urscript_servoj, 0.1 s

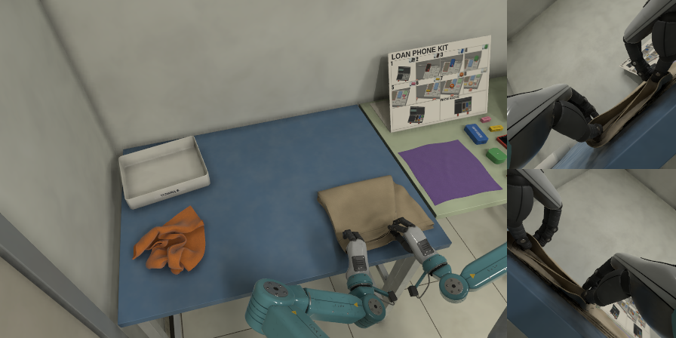R joints 83 31 -119 116 -38 -90 115, 553 -80 836, 81 12 -57, 57 9 82, 1, tips 15 38 125, 21 53 126, 4 54 126. L joints 85 27 -121 116 -35 -93 116, 553 62 839, 81 -13 -58, -57 9 -82, 7, tips 15 -34 124, 21 -59 125, 4 -54 126. Torso joints 203. Base. Camera 78 415 1781, 66 -11 -75, -23 -97 -6
servoj([1.4498, 0.5414, -2.0825, 2.0307, -0.6651, -1.5787, 2.0046]) # right
rq_move(254) # right
set_thumb([0.015, 0.038, 0.125]) # right
set_index([0.021, 0.053, 0.126]) # right
set_middle([0.004, 0.054, 0.126]) # right
servoj([1.4914, 0.4714, -2.1150, 2.0173, -0.6093, -1.6147, 2.0219]) # left
rq_move(236) # left
set_thumb([0.015, -0.034, 0.124]) # left
set_index([0.021, -0.059, 0.125]) # left
set_middle([0.004, -0.054, 0.126]) # left
set_torso([0.203])
set_base([0.000, 0.000, 0.0000])

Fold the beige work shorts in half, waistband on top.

servoj([1.4462, 0.5406, -2.0858, 2.0279, -0.6680, -1.5794, 2.0079]) # right
rq_move(255) # right
set_thumb([0.015, 0.041, 0.124]) # right
set_index([0.021, 0.049, 0.125]) # right
set_middle([0.004, 0.048, 0.125]) # right
servoj([1.4870, 0.4715, -2.1166, 2.0142, -0.6138, -1.6151, 2.0239]) # left
rq_move(255) # left
set_thumb([0.015, -0.038, 0.124]) # left
set_index([0.021, -0.055, 0.125]) # left
set_middle([0.004, -0.048, 0.126]) # left
